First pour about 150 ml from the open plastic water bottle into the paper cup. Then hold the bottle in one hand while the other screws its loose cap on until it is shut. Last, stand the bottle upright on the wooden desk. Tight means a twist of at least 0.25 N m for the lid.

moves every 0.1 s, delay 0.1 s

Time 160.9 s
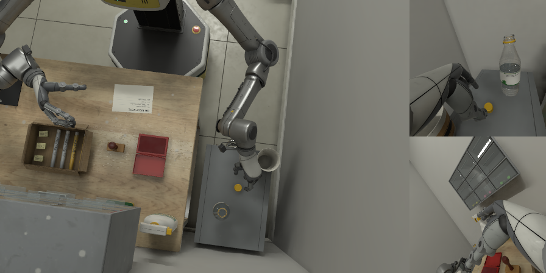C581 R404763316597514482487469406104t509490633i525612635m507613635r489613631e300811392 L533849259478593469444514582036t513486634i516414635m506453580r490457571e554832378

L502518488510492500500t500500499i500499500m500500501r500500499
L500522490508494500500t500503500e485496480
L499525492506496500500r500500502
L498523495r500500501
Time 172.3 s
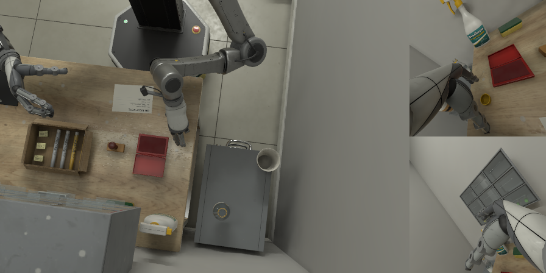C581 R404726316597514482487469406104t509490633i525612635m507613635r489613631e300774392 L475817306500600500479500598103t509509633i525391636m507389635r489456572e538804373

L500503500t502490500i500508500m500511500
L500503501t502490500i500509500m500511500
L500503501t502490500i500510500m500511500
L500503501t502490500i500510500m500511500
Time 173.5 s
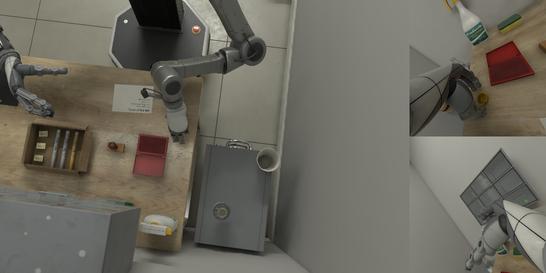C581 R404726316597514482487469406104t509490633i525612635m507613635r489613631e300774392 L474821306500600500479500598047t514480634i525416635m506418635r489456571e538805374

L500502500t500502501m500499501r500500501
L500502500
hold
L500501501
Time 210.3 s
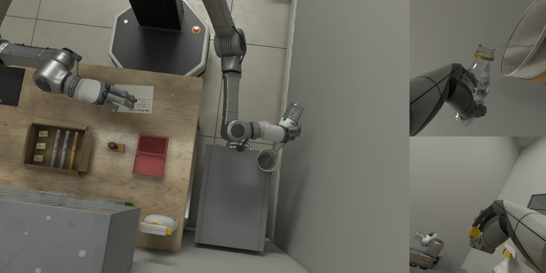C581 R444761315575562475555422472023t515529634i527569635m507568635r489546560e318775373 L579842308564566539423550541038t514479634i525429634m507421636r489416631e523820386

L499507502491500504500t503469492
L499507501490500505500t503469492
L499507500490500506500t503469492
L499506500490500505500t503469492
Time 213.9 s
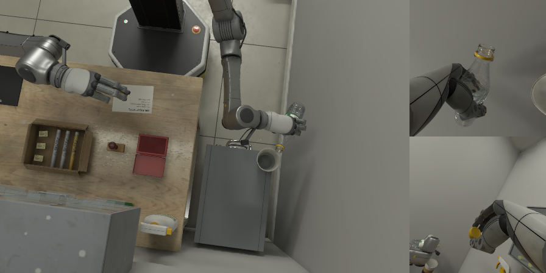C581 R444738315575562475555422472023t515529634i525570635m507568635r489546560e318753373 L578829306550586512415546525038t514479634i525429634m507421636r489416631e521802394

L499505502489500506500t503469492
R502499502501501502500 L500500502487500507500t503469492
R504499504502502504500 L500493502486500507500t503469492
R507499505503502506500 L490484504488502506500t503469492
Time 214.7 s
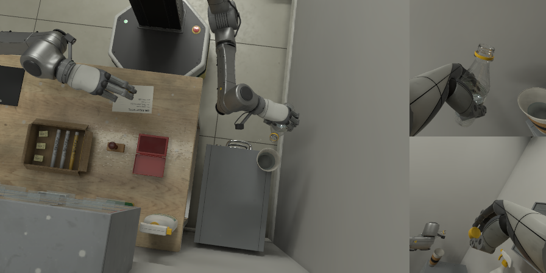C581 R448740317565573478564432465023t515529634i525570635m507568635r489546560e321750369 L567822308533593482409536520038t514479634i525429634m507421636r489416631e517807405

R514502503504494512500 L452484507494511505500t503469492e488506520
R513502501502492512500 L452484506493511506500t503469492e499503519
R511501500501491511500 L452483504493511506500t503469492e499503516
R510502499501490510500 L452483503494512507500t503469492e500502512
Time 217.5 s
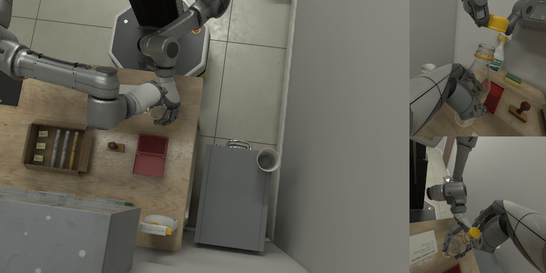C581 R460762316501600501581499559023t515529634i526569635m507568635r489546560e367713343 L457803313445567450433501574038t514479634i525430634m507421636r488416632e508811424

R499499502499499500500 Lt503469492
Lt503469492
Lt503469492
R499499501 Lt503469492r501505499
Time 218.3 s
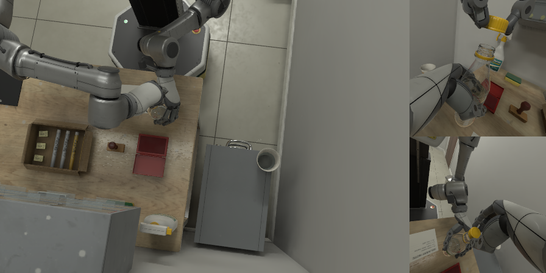C581 R460763316500600500580500560023t515529634i526569635m507568635r489546560e368712343 L457803313445567450433501574037t514479634i525430634m507421636r489416631e508811424

R500505501t504530490i497482494m499487495 Lt503469492
R500504501t504530489 Lt503469492
R499504501t504530489 Lt503469492
R499504501t504530489 Lt503469492
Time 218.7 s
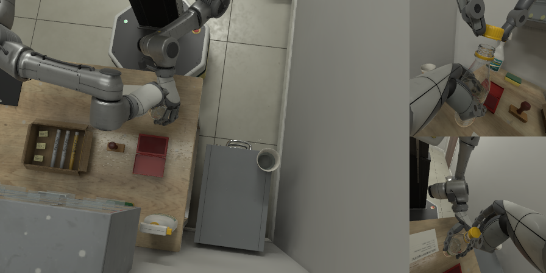C581 R461765316500600501580500560022t515530634i526569636m506567635r489546560e369714343 L457803313445567450433501574037t514479634i525430634m507421636r489416631e508811424

R499505501t504530489 Lt503469492r500504500
R499505502t504530489 Lt503469492m500512497
R499505502t504530489 Lt503469492
R499504502t504529489 Lt503469492
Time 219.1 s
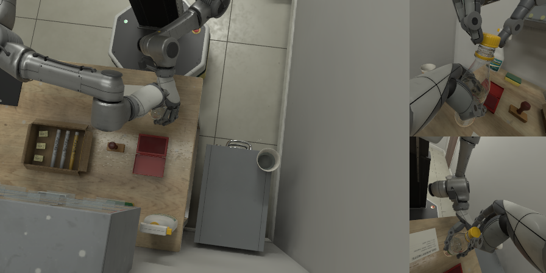C581 R461768316500600501580500560022t515530634i526569636m506567635r489546560e369716343 L457803313445567450433501574037t514479634i525430634m507421636r489416632e508811424

R499504501t504529489 Lt503469492r500505499
R499505501t504529489 Lt503469492
R499505501t504529490 Lt503469492
R499504502t504529490 Lt503469492
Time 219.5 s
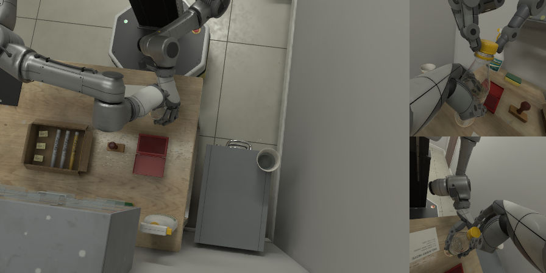C581 R461770316500600501580499560022t515530634i526569636m506567635r489546560e369717343 L457803313445567450433500574037t514479634i525430634m507422636r489416631e508811424

R499505501t504530490 Lt503469492
R499499501t504530489 L499498501t503469492
Rt504530490i496481493 Lt503469492m499512496
Rt504530490 L500497502t503469492
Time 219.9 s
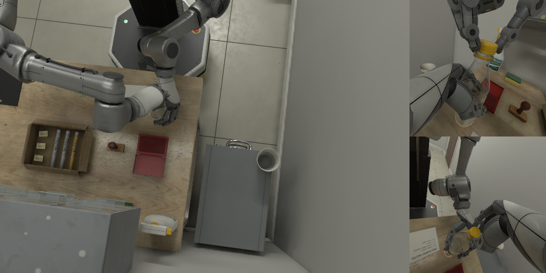C581 R461770316500600501580499560022t515530634i526569636m506567635r489546560e369718343 L456803313445566450433500574037t514479634i525430634m507422636r489416631e508811425

Rt504530490 Lt503469492
Rt504530490 Lt503469492
Rt504530489 Lt504469492
R499499501500501500500t504531489 Lt504469492
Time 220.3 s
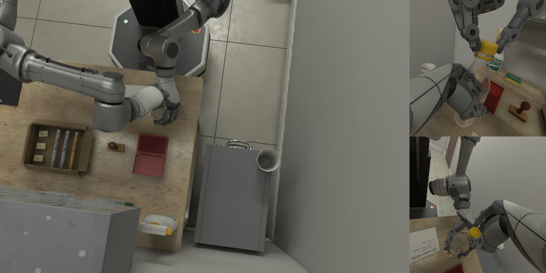C581 R461770316500600501580499560022t515530634i525569635m506567635r489546560e369718343 L457803313445567450433500574037t514479634i525430634m507422636r489416631e508811425

R499499501500508500500t504532488 Lt504469492i498512497
R499500502499517500500t504532488 Lt504469492
R498500502499529500500t504532488 Lt504469492
R498500501499539500500t504532488e467485504 Lt504469492
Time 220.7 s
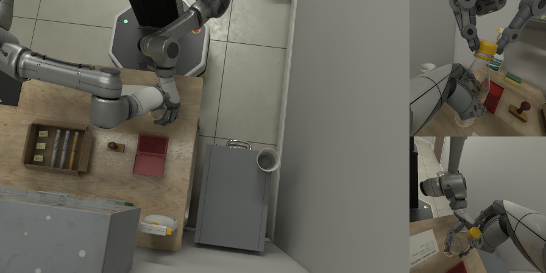C581 R461770316500600500589500546022t515530634i525569635m505567635r489546560e365717344 L457803313445567450433500574037t514479634i524430634m507422636r489416631e508811424

R498500501500544500500t504531488 Lt504469491
R499499502500544500500t503531489 Lt504469491
R500500502500544500500t503531489e483496503 Lt503469491
R500500503499544499500t503531489 Lt503469492
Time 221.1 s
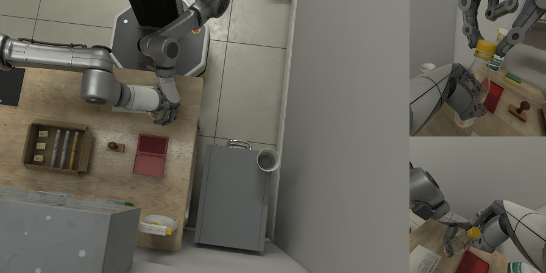C581 R460770316499600501599501485022t515530634i525569635m505567635r489546560e354709345 L456803313445567450433500574037t514479633i524430634m506422636r489416631e508811424

R500500502499545499500t503532488 Lt503469492
R500500502499545500500t503532488 Lt503469492
R500500502499544500500t503531488e519512496 Lt503469492
R501500502499544500500t503531489 Lt503469492
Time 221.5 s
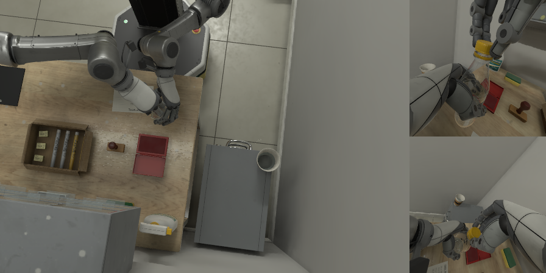C581 R460770316500600501570501429022t515530634i525569635m505567635r489546560e353714346 L457803313445567450433500574037t514479634i524430634m506422636r489416631e508811425

R501500501499545501500t503531489 Lt503469492
R500500501500545501500t503531489 Lt503469492
R500500501500545501500t503531489e543502496 Lt503469492
R500500502499544502500t503531489 Lt503469492
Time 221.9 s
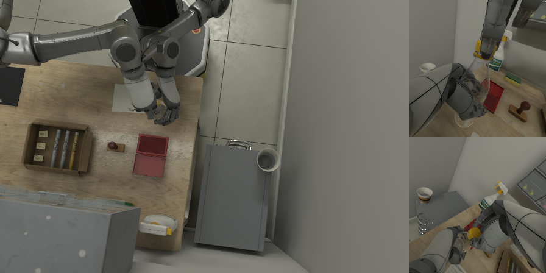C581 R460771316502600502513501401022t515530634i525569635m505567635r489546560e364718344 L457803313444566450433500574037t514479634i524430634m506422636r489416631e508811425

R501499502499536502500t503531489e539492499 Lt503469492
R501499502500527502500t503531489e529480500 Lt503469492
R499499501500516501500t502531488 Lt503469492
Rt502531488 Lt503469492
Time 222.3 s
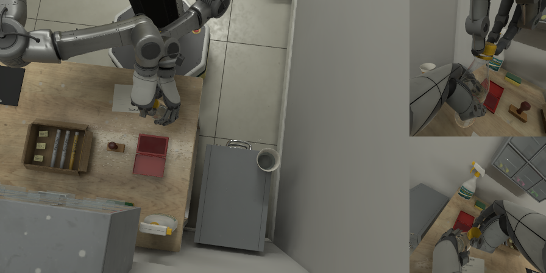C581 R461771317501600501466501406022t515530634i525569635m505567635r489546560e379715343 L457803313444566450433500574037t514479634i524429634m506422636r489416631e508811424

Rt502531489e502496500 Lt503469492
Rt502532489 Lt503469492r501504500e500497500
Rt502531489 Lt503469492
R500499502t502532488 Lt503469492
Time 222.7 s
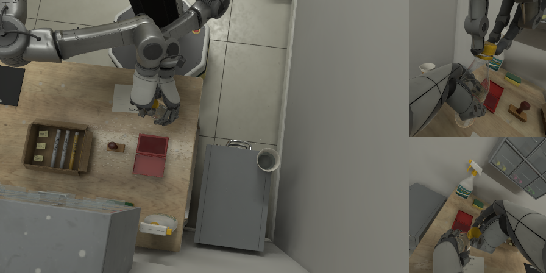C581 R460770316500600501464501407022t515530634i525569635m505567635r489546560e380712343 L457803313444566450433500574037t514479634i524429634m506422636r489416631e508812424

Rt501526492i498485495m500490496 Lt503469492
Rt500510498i499494499m500496499 Lt503469492
Rt500499500i500501500m500501500 Lt503469492
Lt503469492
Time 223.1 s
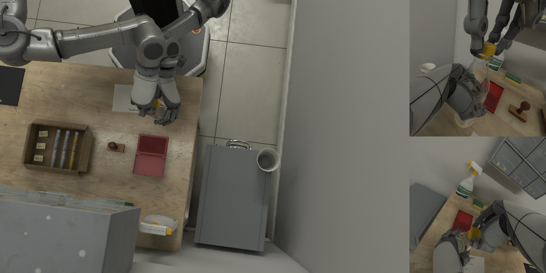C581 R460770316500600501464501407024t515528635i525569636m505567635r489546560e381712343 L457803313444566450433500574037t514479634i524429634m506422636r489416632e508811424

Ri500501500m500501500 Lt503469492
Rt500500499i500501500m500501500 Lt503469492
Rt500498500i500503500m500503500 Lt503469492
Rt499495500i500506500m500507500r500499503 Lt503469492
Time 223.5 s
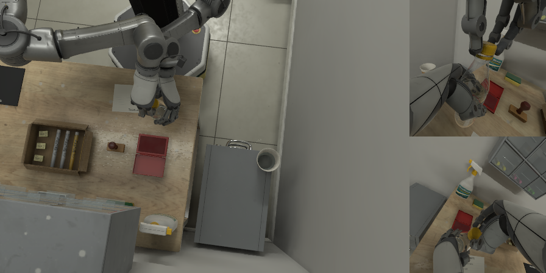C581 R461771317500600501464501407028t515527634i525571636m505569635r489546560e381712343 L457803313444566450433500574037t514479634i524430634m506422636r489416632e508811425

Ri500506500m501510500r500498506 Lt503469492
Rt500498500m501506500r500497507 Lt503469492
Rm501502500r500498507 Lt503469492
Rt500501500r500499505 Lt503469492
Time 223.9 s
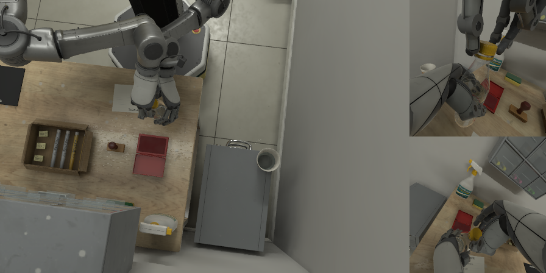C581 R461771316500600501464501407039t514523634i525577636m506578635r489544567e381712343 L457803313445567450433501574037t514479634i524430634m506422636r489416632e508811424

R499499501500499500500 Lt503469492
R499499501500490500500r500500502e491493499 Lt503469492r500504499
R499499501500478500500 Lt503469492
R498499501500464499500e466491500 Lt503469492
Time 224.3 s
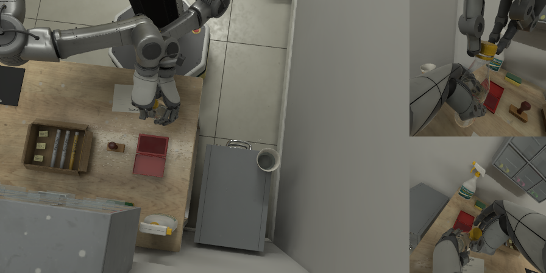C581 R461771316500600501474501404038t514523634i525578636m506578635r489543571e379711343 L457803313445567450433501574037t514479634i524430634m506422636r489416631e508811424

R498499501500453499500 Lt503469492
R498498501500447499500 Lt503469492
R499498502500446499500e454497505 Lt503469492
R499499502500445498500 Lt503469492
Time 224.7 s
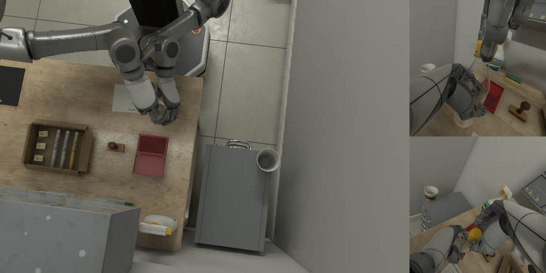C581 R460771317498600501540502408038t514523634i525578636m506578635r489543571e364708344 L457803313445567450433501574037t514479634i524430634m506422636r489416631e508811424

R499498501500446498500e473485506 Lt503469492
R499498500500451498500 Lt503469492
R499497500501457498500 Lt503469492
R500497500501461498500 Lt503469492
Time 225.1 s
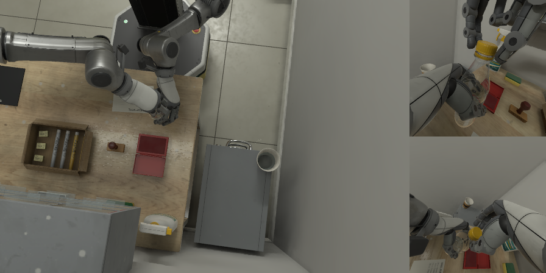C581 R460771317498600500591502460038t514523634i525578636m506578635r489543571e354702346 L457803313445567450433501574037t514479634i524430634m506422636r489416631e508811424

R501497500500461498500e507515497 Lt503469492
R501498501500460499500e511542494 Lt503469492
R499499502501462499500 Lt503469492
R500498502501467499500 Lt503469492
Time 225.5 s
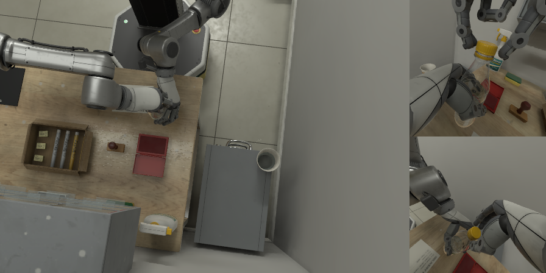C581 R460771316500600500599500515038t514524634i525578636m506578635r489543571e356706345 L457803313445567450433501574037t514479634i524430634m506422636r489416631e508811424

R500497502501476500500 Lt503469492
R500498503501487500500 Lt503469492
Lt503469492
Lt503469492
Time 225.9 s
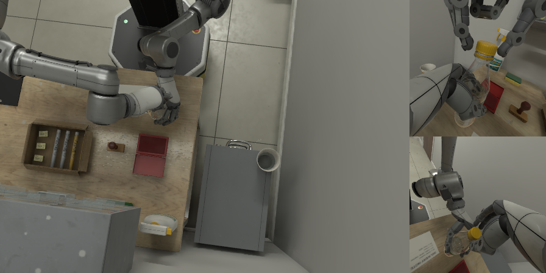C581 R461771317501600501590499543038t514524634i525578636m506578635r489543571e362713344 L457803313445567450433501574037t514479634i524430634m506422636r489416631e508812424

Rt501504500i500496500m500497500 Lt503469492
R500499501t501507500i500492500m500493500 Lt503469492
Rt502510500i500490500m500491500 Lt503469492
Rt501504500i500494500m500490500 Lt503469492
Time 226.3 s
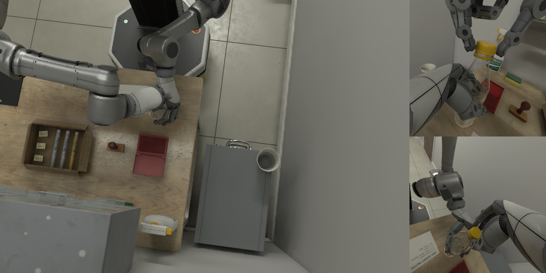C581 R461771317501600501590499543029t515528635i525572636m506573635r489543571e363713344 L457803313445567450433501574037t514479634i524430634m506422636r489416631e508812424

Rt500499499i500499499m500495500 Lt503469492
Rt501507498i500495498m500499499 Lt503469492
Rt502520495i499490497m500495497r500501497 Lt503469492
Rt503527492i498487497m500492496r500500497 Lt502469492
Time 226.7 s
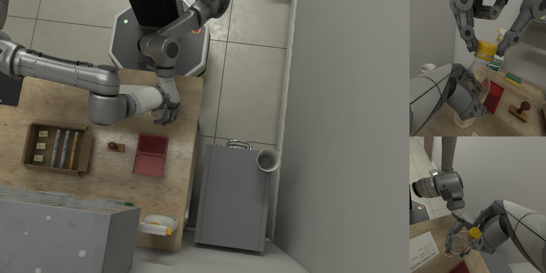C581 R461771317501600501590499543025t515528634i526570635m506569635r489543571e363713344 L457803313445567450433501574037t514479634i524430634m506422636r489416631e508812424

Rt503525493m500491496r500500497 Lt502469492r499504500
Rt502523493r500500497 Lt502469492
Rt502523493i498486496r500500497 Lt502469492r500504500
Rt502523493r500500497 Lt502469492
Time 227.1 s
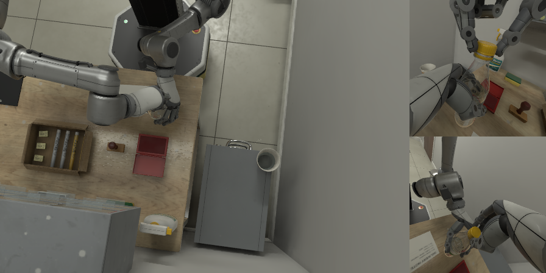C581 R461771317501600501590499543023t515530634i526570636m507568635r489544567e363713344 L457803313445567450433501574037t514479634i524430634m506422636r488416631e508812424

Rt502523493r500501497 Lt502469492
Rt502523493r500501497 Lt502469492
Rt502523493r500501497 Lt502469492
R498499501t502523493 Lt502469492
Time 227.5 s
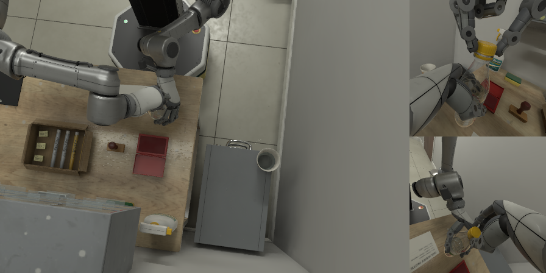C581 R461771317501600501590499543023t515530634i526570636m507568635r489544563e363713344 L457803313445567450433501574037t514479634i524430634m506422636r489416632e508812424

Rt502523493r500501498 Lt502469492
Rt502523493 Lt502469492
Rt502523493r500502499 Lt502469492
Rt503523493 Lt502469492
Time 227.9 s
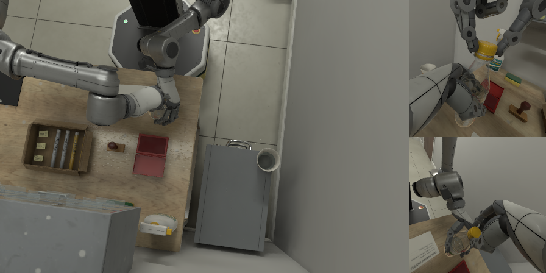C581 R460771316501600501590499543023t515530634i526570636m507568635r489546561e363713344 L457803313445567450433501574037t514479634i524430634m506422636r489416632e508812424

R499499502499501501500t503523493 Lt502469492
R499499502499507500500t503523493 Lt502469492
R499499501500515500500t503523493 Lt502469492
R499499501500525500500t503525492i497486495m499491496 Lt502469492
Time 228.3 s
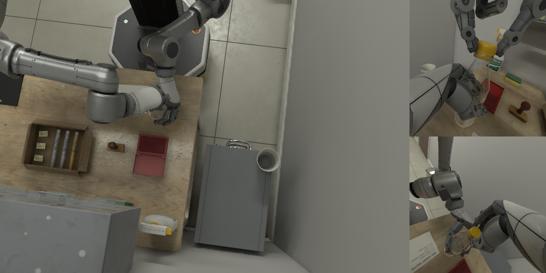C581 R460771316500600501593500536023t515530634i526570636m507568635r489547560e362713344 L457803313445567450433501574037t514479634i524430634m506422636r489416632e508812424

R498499501499534501500t503528491i497484495m499489496e480477504 Lt502469492
R498499502499538500500t504531489i497483494m499488495 Lt502469492
R499499502499538500500t504532488i497482494m500488495 Lt502469492
R500500503500537500500t504532488 Lt502469492
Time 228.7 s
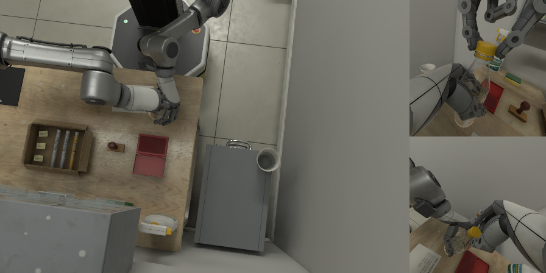C581 R460771316499600501599501489022t515530634i526570636m506567635r489547560e355704345 L457803313445567450433501574037t514479634i524430634m506422636r489416632e508810425

R500500502500537499500t504532488 Lt502469492
R500500502499538499500t504532488 Lt502469492
R500499501499538500500t504532488 Lt502469492
R500499502499538500500t504532488 Lt502469492
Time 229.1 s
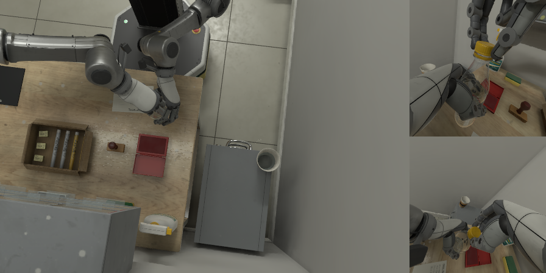C581 R460771317500600502579501439022t515530634i526570636m507567635r489547560e352705346 L457803313445567450433501574037t514479634i524430634m506422636r489416632e508811425

R500499502499538500500t504532488e520508496 Lt502469492
R501499501499539501500t504532488 Lt502469492
R501499501499538501500t504532488 Lt502469492
R501499501499534501500t504532488 Lt502469492
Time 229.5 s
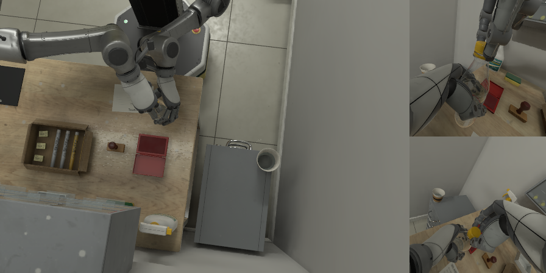C581 R460771317501600501535501406022t515530634i526570636m507567635r489547560e360709344 L457803313445566450433500574037t514479634i524430634m506422636r489416632e508810425

R500499501499530501500t504532488e528501497 Lt502469492
R499499501500525501500t504532488 Lt502469492
R499499501500521501500t504532488 Lt502469492
R500498501500518502500t504532488m499487494 Lt502469492
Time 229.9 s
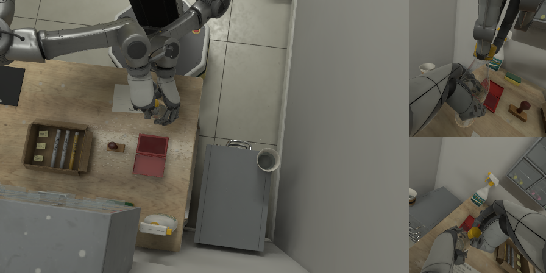C581 R460771317501600501496501400022t515530634i527569636m507568635r489547560e370711343 L457803313444567451434500575037t514479634i524430634m506422636r489416632e508811424

R500499501500516502500t504532488 Lt502469492
R500499501499513501500t504532488e514497499 Lt502469492
R499499501499511500500t504532488e512491501 Lt502469492
R498498501500508500500t504532488m500488495 Lt502469492
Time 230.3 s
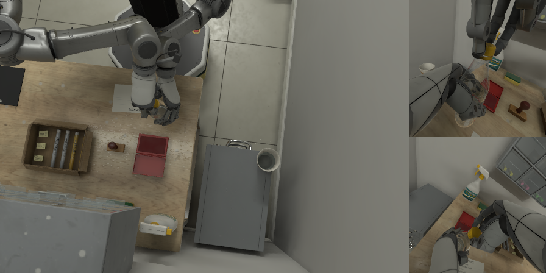C581 R460771317501600500476501403022t515530634i527569636m506568635r489547560e377711343 L457803313444567451434500575037t514479634i524430634m507422636r489416632e509811424

R499498501500504501500t504532488 Lt502469492
Rt504532488 Lt502469492i499512497
Rt504532488 Lt502469492
R499499501500502500500t504532488 Lt502469492r500505499
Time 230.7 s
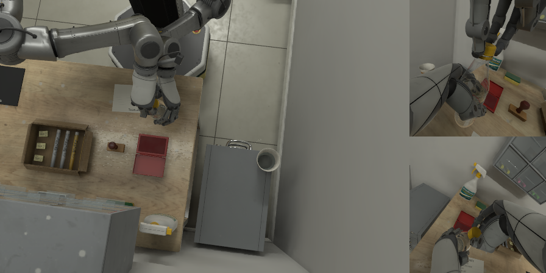C581 R460771317500600500472500404022t515530634i527569636m507568635r489547560e379709343 L457803313444567451434500575037t514479634i524430634m507422636r489416632e509812424

R499499501500505500500t504532488e504498500 Lt502469492
R499499501500509500500t504532488e510493501 Lt502469492
R500499501500510500500t504532488i496482494e511491501 Lt502469492e497499500
R500499501500511500500t504532488e511493501 Lt502469492
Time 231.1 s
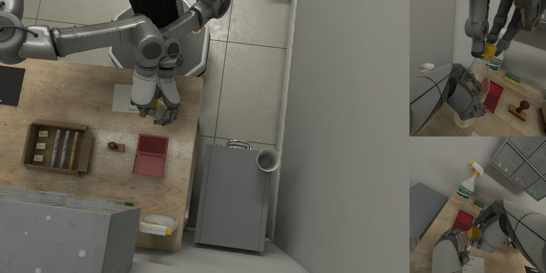C581 R460771317500600500466501406022t515530634i527569636m507568635r489547560e380707343 L457803313444567451434500575037t514479634i525430634m507422636r489416631e509811424

R499498500500511500500t504532488e511492501 Lt502469492
R499500501500511501500t504532488e513491502 Lt502469492
R499499501t505532488 Lt502469492
R499499501500504500500t505532488 Lt501469492
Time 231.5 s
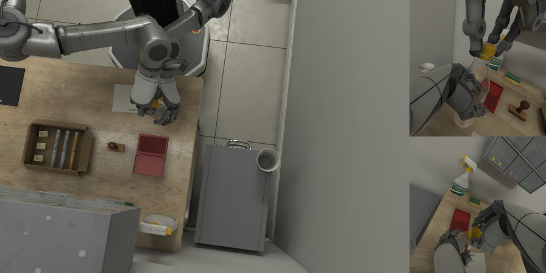C581 R460771317500600501454500411022t515530634i528568636m507568635r489547560e384703344 L457803313444567451434500575037t514479634i524430634m507422636r489416631e509811424

Rt505532488 Lt501469492
Rt505532488 Lt501469492
Rt504526491i496486495m500490496 Lt501469492
R500499501t501510498i498495499m500496499 Lt501469492
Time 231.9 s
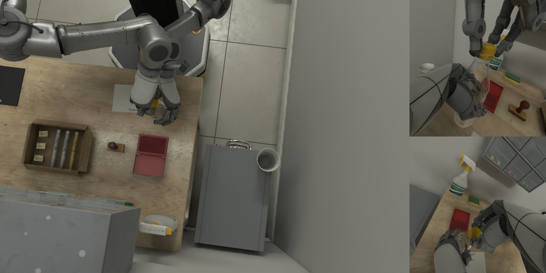C581 R460771317500600501453501412022t515530634i528568636m507568635r489547560e385703344 L457803313444567451434500575037t514479634i525430634m507422636r489416631e509811424

Rt500499500i500501500m499500500 Lt501469492
Rm499500500 Lt501469492
Ri500501500m500500499 Lt501469492
Rt500501500i500501500m500501500 Lt501469492
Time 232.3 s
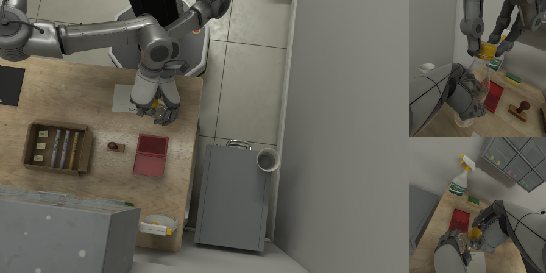C581 R460771316500600501452501412027t515527635i528569636m506570635r489547560e385703344 L457803313444567451434500575037t514479634i524430634m506422636r489416631e508812424

Rt500499500i500503500m500502500 Lt501469492
Rt499496499i499508499m500506499r500499503 Lt501469492
Rt499494499i499509500m501509500r500499505 Lt501469492
Rt499496499i498506500m500506500r500499506 Lt501469492r500504500
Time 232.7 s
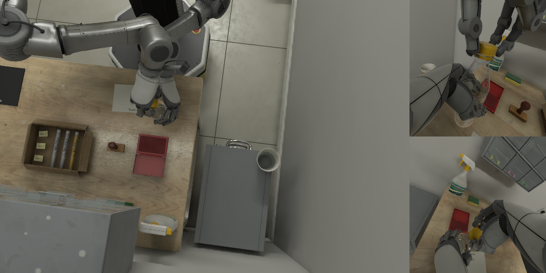C581 R460771316500600501452501412034t514525634i528575635m506574635r489546562e385703344 L457803313445567450433500574037t514479634i524430634m506422635r489416631e508812424

Rt500499500i499502500r500499506 Lt501469492
Rt500501500i499500500m500499500r500498505 Lt501469492
R499498501t500499500i499501500m500501500r500498504 Lt501469492
R499493501t499496500i499505500m500505500e501488501 Lt501469492
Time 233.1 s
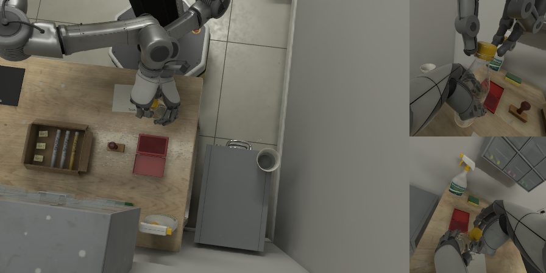C581 R460771317500600501452501412040t514522634i526579636m507578635r489544570e385703344 L457803313445567450433501574037t514479634i524430634m506422635r488416632e508812424

R499486501t499492500i500508500m500509500e503475503 L500499501t501469492
R496478503499500499500t498490500i500510500m500510500e497474503 L503502500t501469492
R490473504497500498500i500508500m500507500 L506505498499501499500t501469492
R480472504493500496500i500504500m500504500 L504503498t501469492
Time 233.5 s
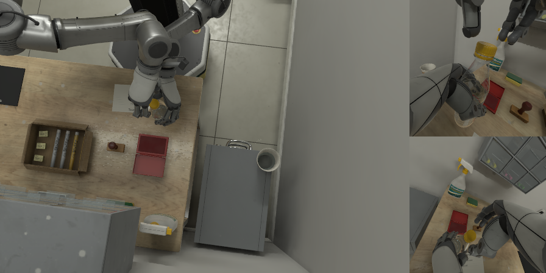C581 R460765317501600499452500412059t512513634i526588636m507588635r489543571e385695345 L458804313445567450433501574037t514479634i524430634m506422635r488416632e508811424

R472474506491500494500 L501501500t501469492
R469476507490500493500 L499499501t501469492
R470479507491500494500 Lt501469492
R476484506492500495500 Lt501469492
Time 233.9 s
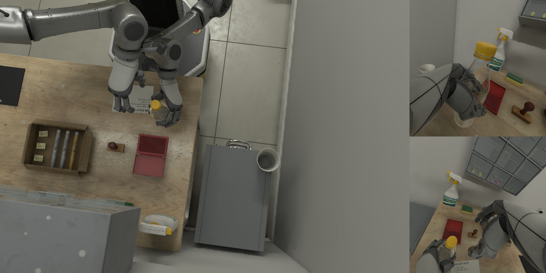C581 R449754318510599486452492413064t512511634i526591636m507591635r489543571e372689345 L458805312445567450434502575037t514479634i524430634m506422635r488416632e510811425

R483488505494500496500 Lt501469492
R490493503 Lt501469492
Lt501469492
Lt501469492
